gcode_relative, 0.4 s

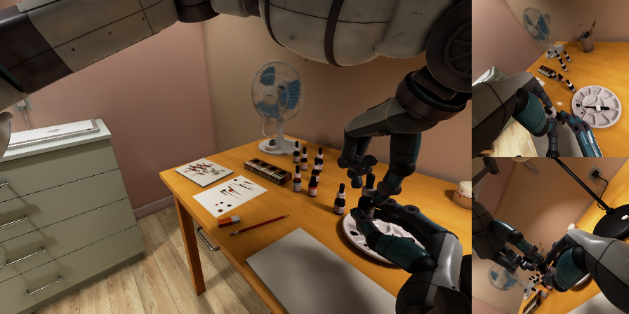R 670 -125 144, 35 94 0, 94 -35 0, 19, tips 21 36 153, 34 75 154, 9 76 155. L 671 -110 194, -1 -1 -100, -33 -94 1, 16, tips 21 -33 153, 23 -83 155, 9 -54 93. Base. Camera 306 -256 410, 50 77 -40, 82 -57 -7

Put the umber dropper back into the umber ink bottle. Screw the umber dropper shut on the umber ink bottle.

T1 G91 G1 X0.0 Y0.0 Z0.0 A0.0 B0.0 C0.0 S3.3
T2 G91 G1 X-0.8 Y0.8 Z0.7 A0.0 B0.0 C0.0 S7.2
T2 M100 (thumb) 0.2 -3.1 0.0
T2 M100 (index) 0.4 4.2 0.1
